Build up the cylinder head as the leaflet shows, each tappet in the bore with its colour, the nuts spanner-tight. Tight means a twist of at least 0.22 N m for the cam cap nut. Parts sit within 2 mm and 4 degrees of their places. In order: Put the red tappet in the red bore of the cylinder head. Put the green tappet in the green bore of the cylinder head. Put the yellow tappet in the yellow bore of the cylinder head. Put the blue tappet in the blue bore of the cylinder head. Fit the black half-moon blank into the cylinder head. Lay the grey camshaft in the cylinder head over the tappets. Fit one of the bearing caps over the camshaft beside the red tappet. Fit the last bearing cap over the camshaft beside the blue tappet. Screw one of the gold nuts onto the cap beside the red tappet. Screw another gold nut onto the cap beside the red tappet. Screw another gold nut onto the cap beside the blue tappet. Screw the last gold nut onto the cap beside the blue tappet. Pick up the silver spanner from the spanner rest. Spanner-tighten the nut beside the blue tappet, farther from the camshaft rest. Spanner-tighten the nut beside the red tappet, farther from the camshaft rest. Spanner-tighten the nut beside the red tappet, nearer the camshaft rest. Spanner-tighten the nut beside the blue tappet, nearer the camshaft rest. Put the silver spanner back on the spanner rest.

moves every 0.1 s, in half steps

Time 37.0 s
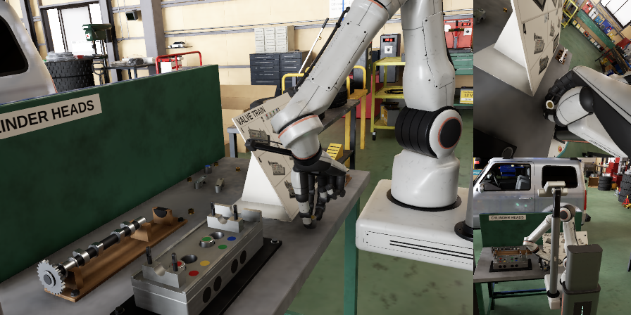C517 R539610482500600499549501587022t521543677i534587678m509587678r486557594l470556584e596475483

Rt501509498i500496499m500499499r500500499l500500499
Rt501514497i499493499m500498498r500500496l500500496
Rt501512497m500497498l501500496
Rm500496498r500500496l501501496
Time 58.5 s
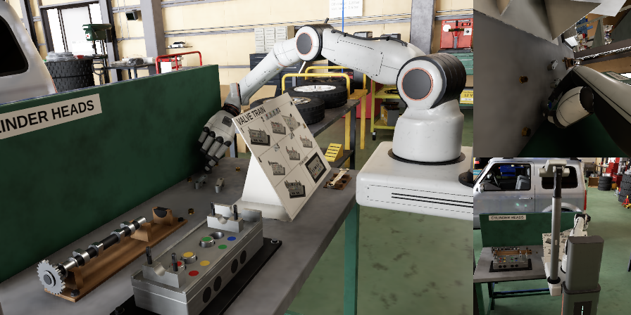C517 R469610596443582496501497400011t522542676i522588678m509562605r486557593l470556584e558512558

Rt501512497i502489497m500499495r500500496l501501496
Rt501512497m500500495r500500496l501501496
R501496497m500500495r500500496l501501496
R502486489r500500496
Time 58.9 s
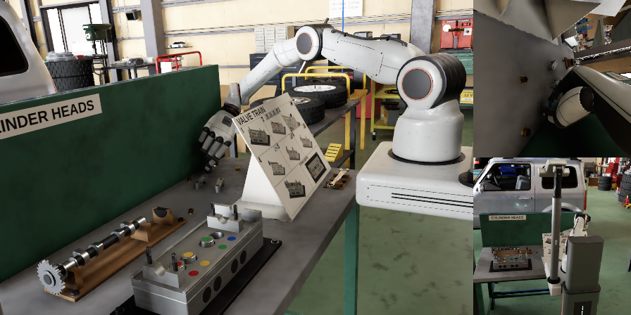C517 R469610596443582496501497400010t522543676i523587678m509562599r486557588l470557579e558512558

R505476477m500500496r499501496l500501497
R508466461m500500496r499501496l500501497
R512462445
R515450423499498498500m500500496r500501496l500501497
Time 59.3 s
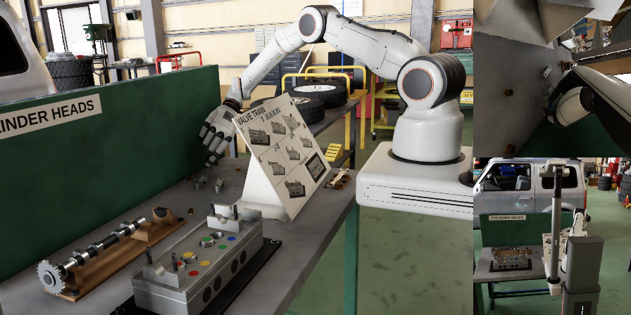C517 R471603587443582497501497400010t522543676i523587678m509561593r486558583l470558575e560499554

R518440407501494496500
R521432397500488494500m500501497r500502498l500501498
R523430401499482492500
R523426403499474490500m500502498r499502499l500501499
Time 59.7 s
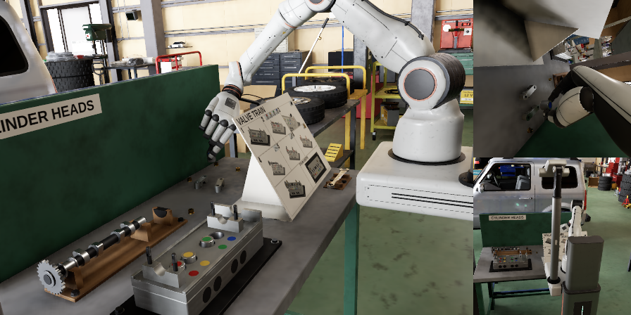C517 R476588565447584493510498401011t522543676i523587678m509562590r486559580l469559573e563479541

R521426410500464489500
R519432421500452489500
R516442435500446489500
R514452449500444489500
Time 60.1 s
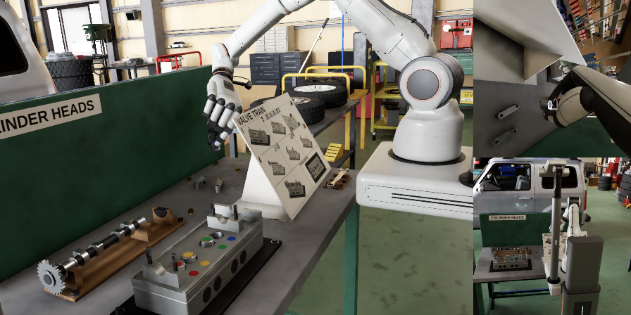C517 R480575548457588478544499410011t522543676i523587678m509564589r485560580l469560572e562473531

R510460456503444490500
R508468463502444493500
R506470464502444493500
R505476466502444495500
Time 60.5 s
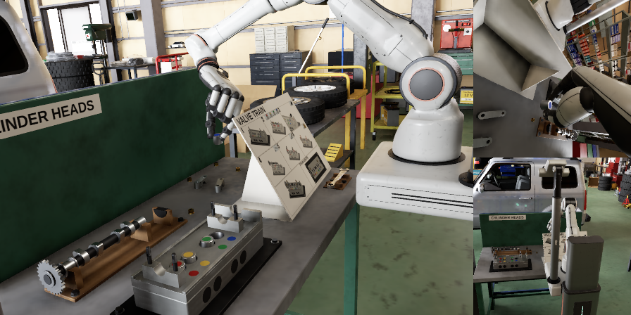C517 R483568539472590466577500436011t522543676i523587678m509564589r485560580l469560572e556475526

R503480467502444495500
R503482467502442495500
R501484468501444497500t502512497r500501499
R501484468501444497500
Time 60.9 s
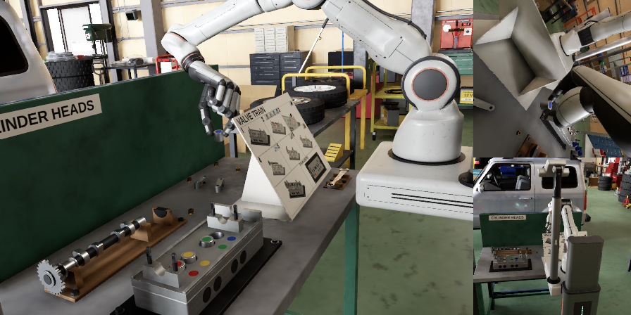C517 R485564531489591459597500474011t522543676i523587678m509564589r485561579l469560572e550478520

R503486467501444497500
R501488466502446499500
R501490466502446499500
R502490463499444498500
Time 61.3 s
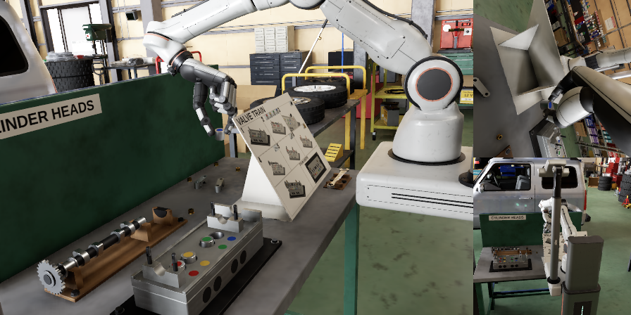C517 R486562524507591459599500516011t522543676i523587678m509564589r486561579l469560572e546478512

R501490461499444498500
R501490461500446500500
R503490459500444500500
R503490461499446498500
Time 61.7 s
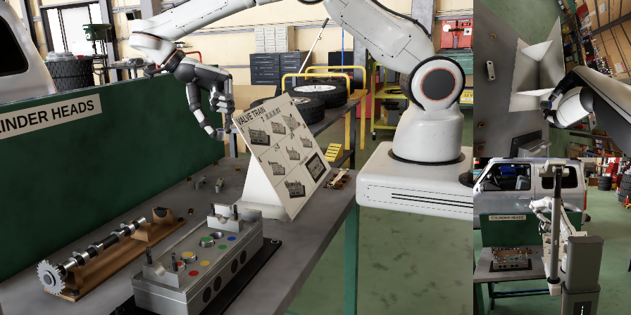C517 R487560515524591465583500555011t522543676i523587678m509564589r486561579l469560572e546475501

R503492459499446498500
R502492457500446500500
R502492453499444498500
R502494453499446498500
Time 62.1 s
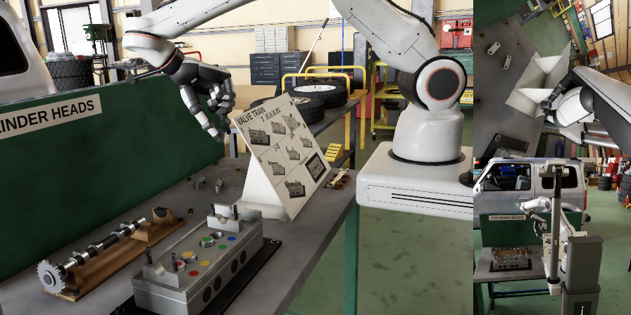C517 R487559506538590477553499585011t522543676i523587678m509564589r486561579l469560572e549471491

R501496453499448498500
R502494451499446498500
R503494448499446498500
R502496446499446498500
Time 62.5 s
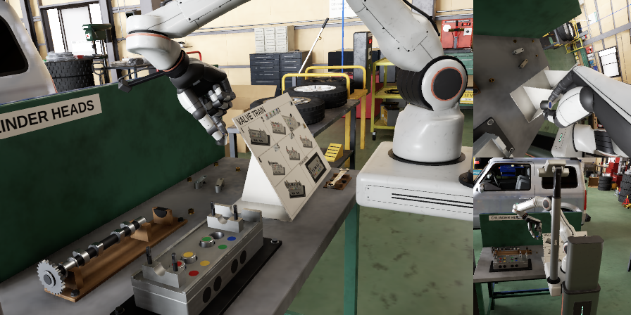C517 R488558495546589494515499599011t522543676i523587678m509564589r486561579l469560572e554467482

R504498444499446498500
R503500442499446498500
R503500442499448498500
R504504437501446496500
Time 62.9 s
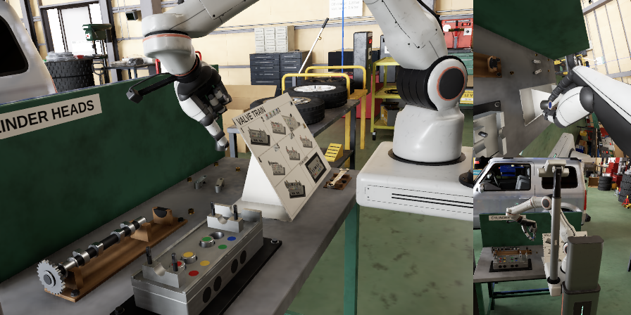C517 R488558485547588512478499597011t522543676i523587678m509564589r486561579l469560572e562462475

R504506433501446497500
R503508429501446497500
R502512427501446497500
R500520422501446497500
